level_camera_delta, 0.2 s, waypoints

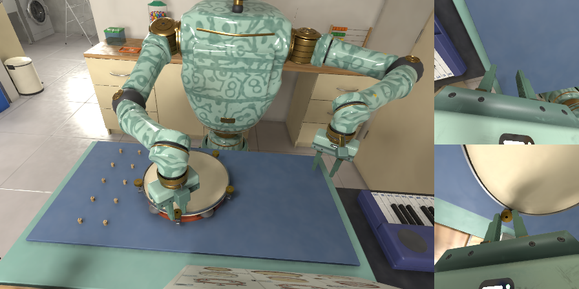R -79 520 372, 0 100 0, 79 0 61, 24. L 350 494 521, 0 100 0, -85 0 52, 41. Base. Camera 603, 3 62 78, 100 -5 0

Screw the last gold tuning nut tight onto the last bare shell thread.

R500504501500500500476 L500500500
